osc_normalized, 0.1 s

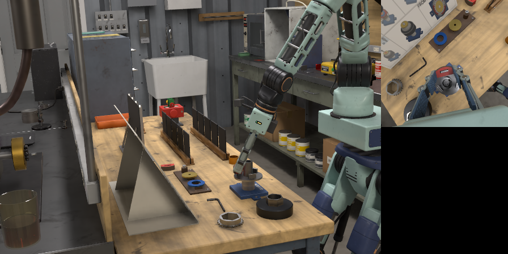R 479 72 932, 34 -21 -91, -53 -85 0, 47. Base. Camera 1053 1403 1419, -29 -93 -24, -95 31 -5

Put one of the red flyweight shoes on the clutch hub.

[0.000, 0.000, -0.015, 0.000, 0.000, 0.000, 0.47, 0.000, 0.000, 0.000]
